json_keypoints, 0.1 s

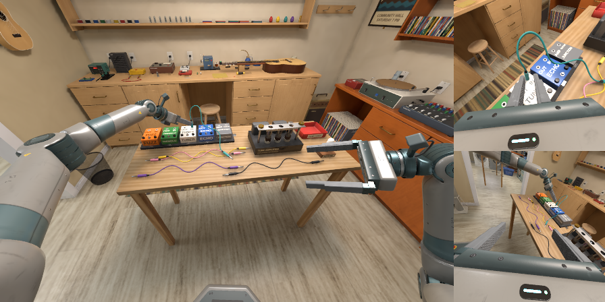R 461 -249 239, 35 84 -42, 94 -32 13, 128. L 908 248 112, 61 -47 -64, -59 -81 2, 24. Camera 140 1 579, 75 2 -67, 2 -100 0
{"right": {"points": [419.4, -349.5, 289.4, 391.4, -225.1, 229.3, 530.2, -272.4, 248.8]}, "left": {"points": [835.1, 304.3, 188.8, 895.6, 230.5, 112.8, 921.4, 265.7, 111.8]}}

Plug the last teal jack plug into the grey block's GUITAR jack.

{"right": {"points": [418.6, -349.3, 289.7, 390.7, -224.9, 229.4, 529.5, -272.3, 249.2]}, "left": {"points": [813.3, 308.3, 219.2, 869.7, 221.2, 155.2, 895.2, 255.4, 145.9]}}
